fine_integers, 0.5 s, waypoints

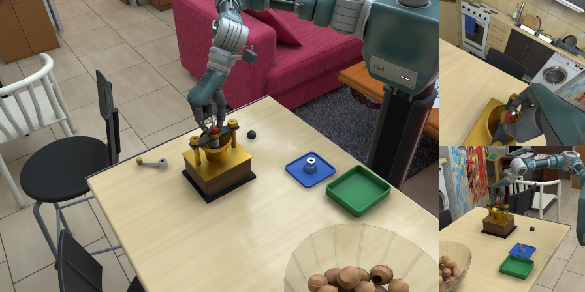R 568 -183 179, 3 24 -97, 99 -13 -1, 8, tips 15 30 124, 15 64 125, 6 43 68, -10 40 59, -21 40 54. Camera 1013 424 796, -45 -59 -67, -76 65 -7
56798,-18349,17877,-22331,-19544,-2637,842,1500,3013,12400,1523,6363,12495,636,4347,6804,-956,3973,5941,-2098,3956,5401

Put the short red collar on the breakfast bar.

56749,-17961,23333,-22332,-19546,-2645,0,1629,3874,12267,1610,5685,12295,644,4448,6356,-960,4088,5728,-2109,4060,5152
